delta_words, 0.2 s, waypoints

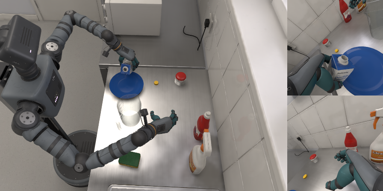R 83 914 494, 1 58 82, 100 0 -1, 81, tips 15 -1 124, 21 95 126, 4 95 126, -12 95 122, -27 96 106. L -93 976 829, -1 100 -2, -98 0 22, 48, tips 15 -14 124, 24 -77 125, 6 -78 125, -10 -43 56, -22 -42 51. Camera 1059, -1 84 54, 100 1 0

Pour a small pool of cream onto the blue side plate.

R right 0 tipaway 0 close 1t500500500i500500500m500500500r500500500l500500500 L down 4 away 2 tipaway 5 tipright 1 close 14t503459487i498521496m499520494r501501500l500500500
